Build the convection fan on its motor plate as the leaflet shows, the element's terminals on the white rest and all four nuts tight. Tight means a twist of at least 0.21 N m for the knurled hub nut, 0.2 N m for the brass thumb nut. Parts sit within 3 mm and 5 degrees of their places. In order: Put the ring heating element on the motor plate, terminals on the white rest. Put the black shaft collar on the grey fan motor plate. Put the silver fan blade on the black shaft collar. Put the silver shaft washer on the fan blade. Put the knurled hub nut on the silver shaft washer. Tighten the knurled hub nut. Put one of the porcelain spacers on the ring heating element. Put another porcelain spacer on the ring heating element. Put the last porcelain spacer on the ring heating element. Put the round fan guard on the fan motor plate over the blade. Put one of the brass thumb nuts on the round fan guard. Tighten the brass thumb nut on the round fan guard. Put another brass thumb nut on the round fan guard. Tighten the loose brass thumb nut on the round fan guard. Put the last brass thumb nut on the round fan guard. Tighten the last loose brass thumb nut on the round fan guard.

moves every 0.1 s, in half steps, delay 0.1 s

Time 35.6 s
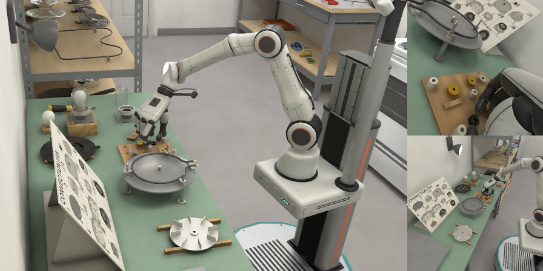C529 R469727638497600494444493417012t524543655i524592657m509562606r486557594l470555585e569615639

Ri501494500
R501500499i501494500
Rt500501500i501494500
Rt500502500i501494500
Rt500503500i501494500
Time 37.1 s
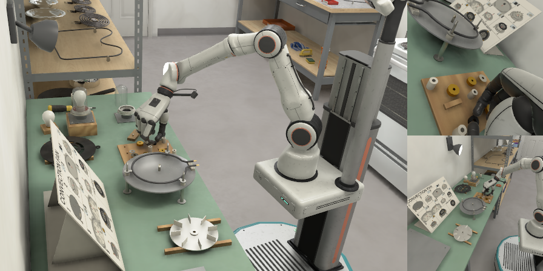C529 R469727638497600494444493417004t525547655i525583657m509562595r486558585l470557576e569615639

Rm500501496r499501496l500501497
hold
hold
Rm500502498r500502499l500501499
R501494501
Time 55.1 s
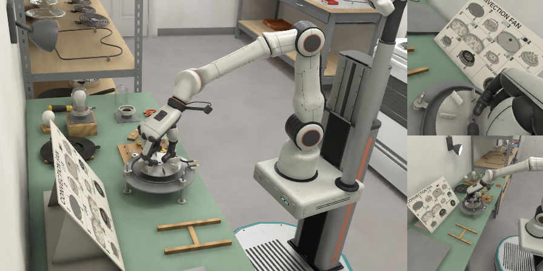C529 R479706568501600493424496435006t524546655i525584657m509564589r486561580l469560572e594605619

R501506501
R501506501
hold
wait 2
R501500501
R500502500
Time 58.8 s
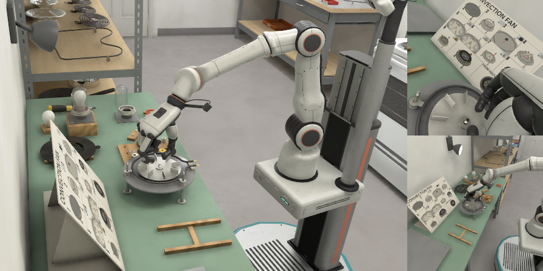C529 R478703571500600492423495437015t524541654i524593656m509562605r486557594l469556584e595605619

R457464580501514501500
R453478588501514501500
R451490592504514501500
R451498592504516501500
R451504589503516503500
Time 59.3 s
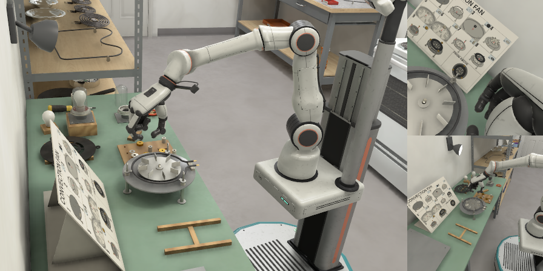C529 R465696593498600494416495447015t524541654i524593656m509562605r486557594l469556584e592605621

R453518588504514504500
R457532583504514504500
R462550575503512503500
R468566560503510503500
R477574542504508501500
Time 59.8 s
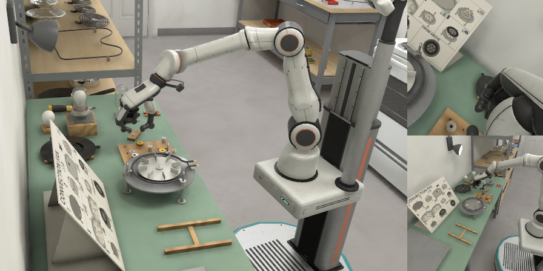C529 R452706617496600496409494458015t524541654i524593656m509562605r486557594l469556584e579609626

R488572527503506503500
R496562513
R500550503
R501534499
hold
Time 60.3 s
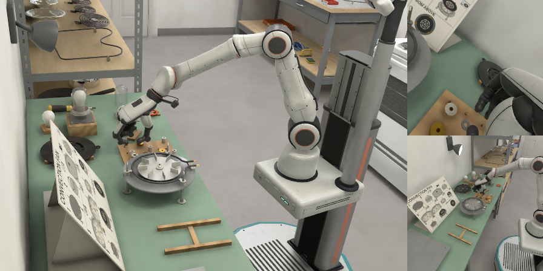C529 R450721621495600497408494461015t524541654i524593656m509562605r486557594l469556584e573612628

R503500500
hold
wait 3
R503498497
hold
hold
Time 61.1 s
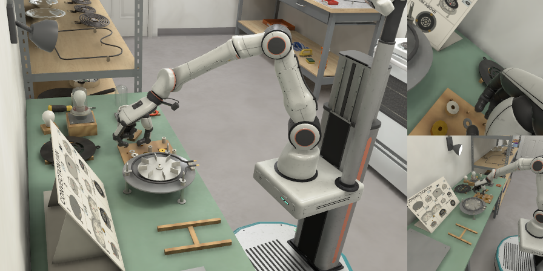C529 R450722621495600497408494461015t524541654i524593656m509562605r486557594l469556584e572612628

hold
R501506501
R500512500501500499500
R501516499
R501514499
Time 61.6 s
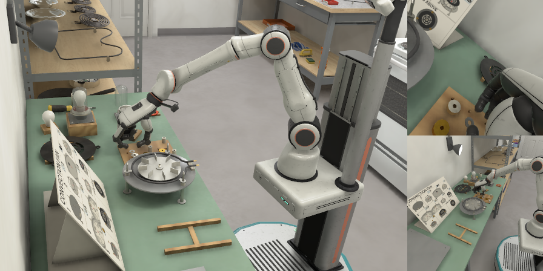C529 R450725621495600498408495461015t524541654i524593656m509562605r486557594l469556584e571613628

R503516500
R503514500
R503508500
Ri500499500
hold
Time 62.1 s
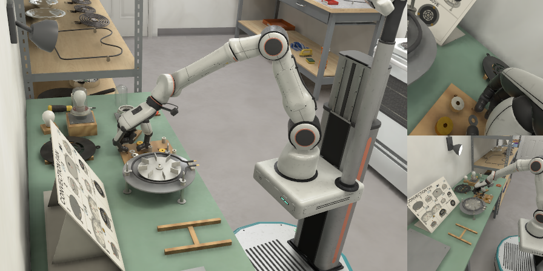C529 R450728621495600498408495461015t524541654i524592656m509562605r486557594l469556584e570613628

hold
Rt500505500i500495500
hold
hold
Rt500502500i501495500
hold
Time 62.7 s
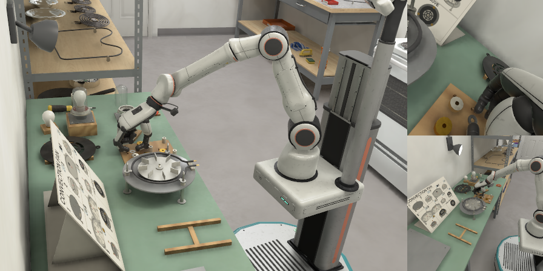C529 R450728621495600498408495461008t524546654i525588656m509562605r486557594l469556584e570613628

Rt500502500i501495500
Rt500503500i500495500
Ri500495500
Rt500503500i500495500
Rt500503500i501495500
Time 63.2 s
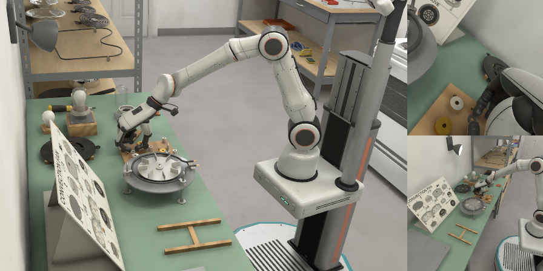C529 R450728621495600498408495461001t524549654i526581657m509562605r486557594l469556584e570613628

Rt500504500i501495500
Rt500504500i501495500
Rt500504500i500496500
Rt500504500
Rt500504500
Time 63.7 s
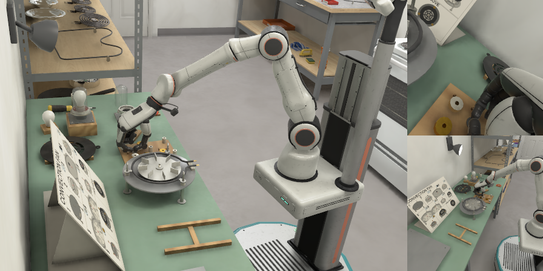C529 R450728621495600498408495461000t525554655i527574657m509562605r486557594l469556584e570613628

Rt500504500
Rt500501499
Rt501503498i501496498m500500497r500500497l501500498
Rm500499495r500500496l501501496
Rr500500496
Rm500500495r500500496l501501496
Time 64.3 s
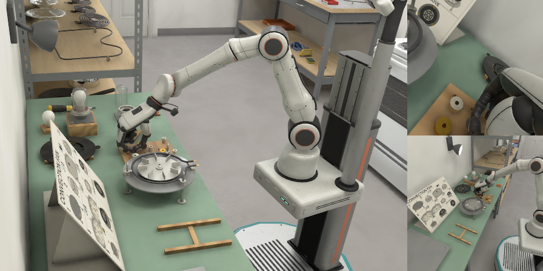C529 R450728621495600498408495461000t525556654i527574656m509561602r486557591l470556581e570613628

Rm500500495r500500496l500501497
Rr500500496l500501497
Rm500500496r500501496l500501497
Rm500501496r500501496l500501497
Rl500501497
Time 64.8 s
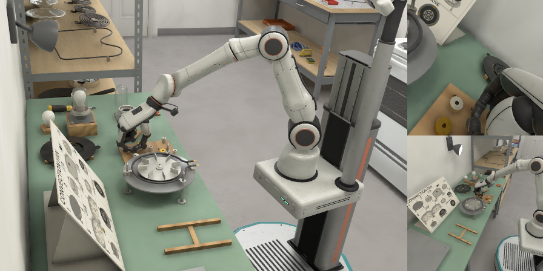C529 R450728621495600498408495461000t525556654i527574656m509561595r486558584l469558576e570613628

R500496500m500501498r499502498
R500490500
R501482501m500501499r499502499
R503476500
R503476500
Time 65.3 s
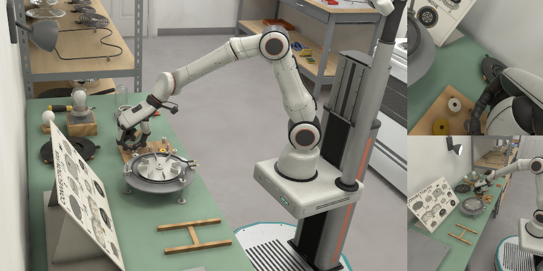C529 R450725621495600498408495461000t525556654i527574656m509563592r485560582l469559574e571613628

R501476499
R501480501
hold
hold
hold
